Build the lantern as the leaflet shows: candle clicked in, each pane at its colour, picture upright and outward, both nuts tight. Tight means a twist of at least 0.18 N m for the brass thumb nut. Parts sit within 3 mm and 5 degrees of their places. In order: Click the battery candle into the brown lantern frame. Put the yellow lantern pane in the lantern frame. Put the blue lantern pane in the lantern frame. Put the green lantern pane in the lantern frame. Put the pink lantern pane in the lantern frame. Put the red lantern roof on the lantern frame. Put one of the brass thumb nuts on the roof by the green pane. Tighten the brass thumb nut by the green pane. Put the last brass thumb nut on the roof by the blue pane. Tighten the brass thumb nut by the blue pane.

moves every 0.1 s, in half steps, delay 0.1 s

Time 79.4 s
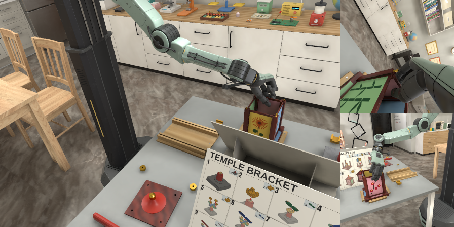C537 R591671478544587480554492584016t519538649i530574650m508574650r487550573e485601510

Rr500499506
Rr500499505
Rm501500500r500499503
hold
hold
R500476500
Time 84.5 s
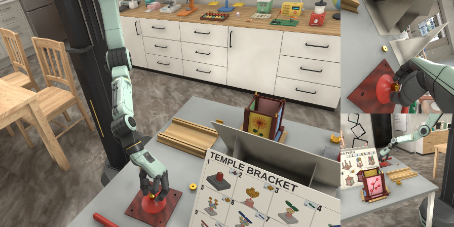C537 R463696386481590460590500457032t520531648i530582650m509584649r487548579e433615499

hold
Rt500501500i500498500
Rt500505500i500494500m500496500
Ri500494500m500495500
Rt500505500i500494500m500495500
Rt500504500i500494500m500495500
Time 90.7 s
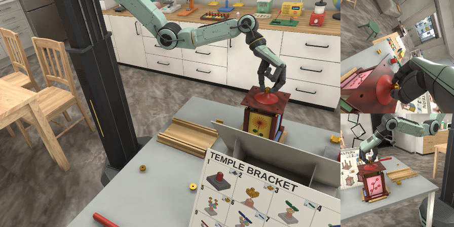C537 R583647466477590463584499446015t520538649i532572651m508572650r487552568e489606530

R500508500501502496500
R500508500501502496500
R500510500
R500510500
R500508500
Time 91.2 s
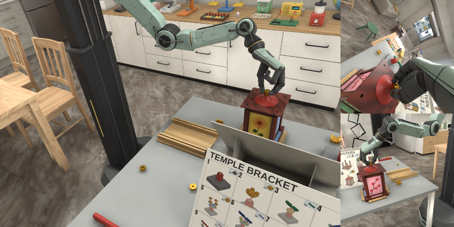C537 R584650466480591465583497445015t520538649i532572651m508572650r487552568e488607530

R500508500
R500508500
R499508501
R499508501
R500510500
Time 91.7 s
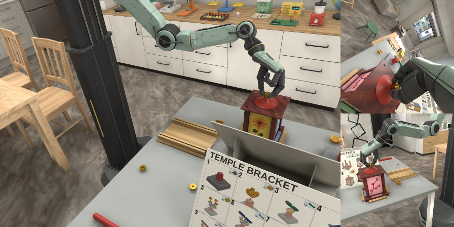C537 R584653466480591465583497445015t520538649i532572651m508572650r487552568e487608530

R500508500
hold
hold
R500500500
hold
hold
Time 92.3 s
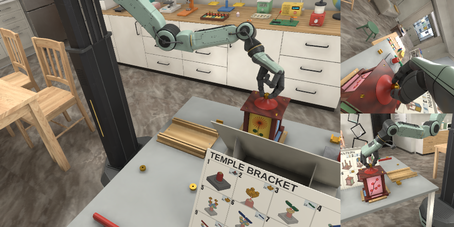C537 R584653466480591465583497445015t520538649i532572651m508572650r487552568e487608530

hold
R500498500
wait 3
R500500500t504517495
Rt502508498i499495499m500497499
Rt499500500i500501500m500501500
Rt500499500
Ri500501500m500501500
Rt500499500
Rt500499500i500502500m500502500
Rt500495499i499506499m500505499r500499502
Rt500492500i499510499m500508500r500498506
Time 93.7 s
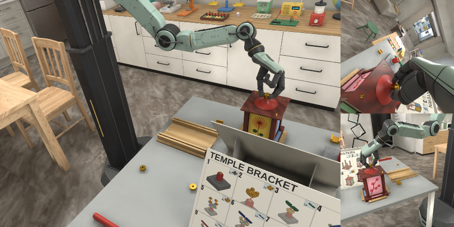C537 R584653466480591464583497445023t519534649i532576651m508576650r487551568e487607530

Rt500494500m500507500r500497508
Rt500498500r500498508
Ri500501500
Ri500499500r500500503
R500484500t500497500i500503500m500503500
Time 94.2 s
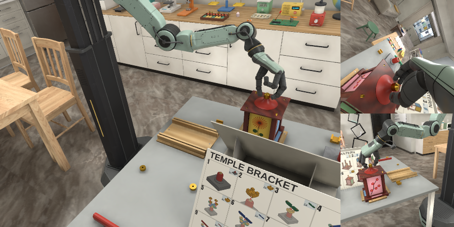C537 R584653466480591465583497445036t519529649i531584650m508583650r487548579e487607530

R497464500t500496500i500504500m500505500r500500501
R481454494500500492500m500504500
R458456486501500482500
R437466480502498477500
R418482473502496472500
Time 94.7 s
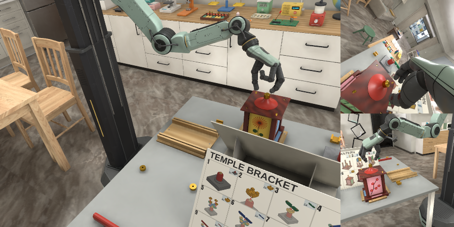C537 R574642463494593465583485446044t519525649i531588650m508588650r487548579e478614530

R404500468500496470500
R397512467500498470500
R393518468502500469500
R394524470500502470500
R396528471500506473500t500503500i500497500m500498500
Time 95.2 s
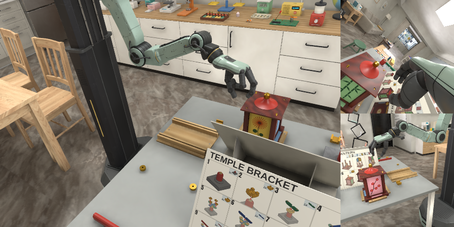C537 R547646455521591465576462447044t519525649i531588650m508588650r487548579e447628537

R397532473501510476500t500502500i500499500m499500500
R397536475501514479500t500503500i500499500
R399540477501518482500t500501500
R402540477501522484500t500498500i500501500
R404540477501526487500t500497500m501500500
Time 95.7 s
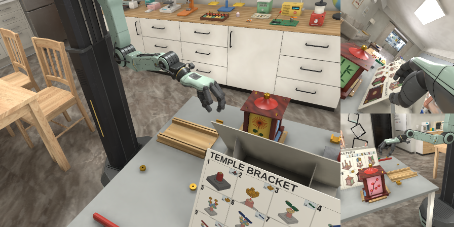C537 R520656448532587462558450435042t519526649i531587650m508588650r487548579e427631551

R404540477503528491500
R404542477503530497500
R404540477506532500500
R406538475509534503500
R406536472512534505500
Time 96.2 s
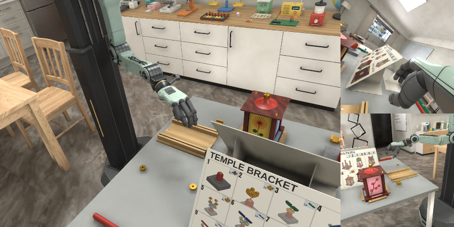C537 R496665442525588459537452421044t519525649i531587650m508588650r487548579e421631561

R404536471514530508500
R406536469517528508500
R405534467520528511500
R404534465523524510500
R407536465526520510500
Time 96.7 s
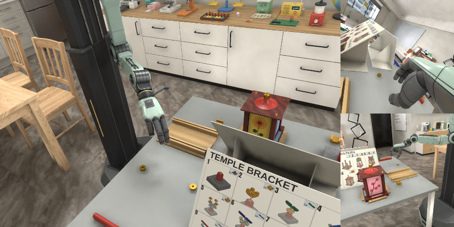C537 R466676434509596473517472405044t519525649i531587650m509588650r487548579e424631560

R411540464529518510500
R421546465530514512500
R437548471530510509500
R460540482524506506500
R480528489516502504500
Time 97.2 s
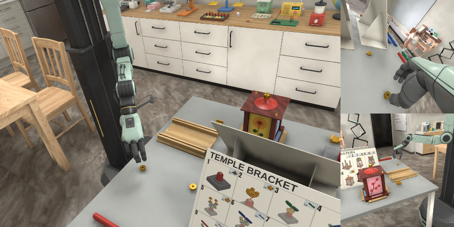C537 R449688428501600498509498400044t519525649i531587650m509588650r487548579e427631545

R493516496507502504500
R499506499
R500500500501500501500
R500500500
hold
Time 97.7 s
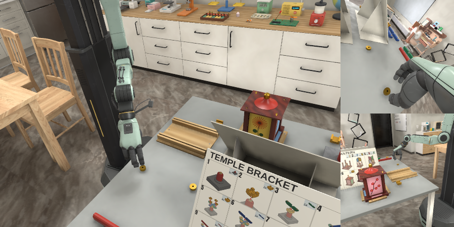C537 R448690428500600500508500400044t519525649i531587650m509588650r487548579e428631542

hold
R501518501
R501536501t500502500i500497500m500499500
R501548501t500505500i500494500m500495500
R501550501t500505500
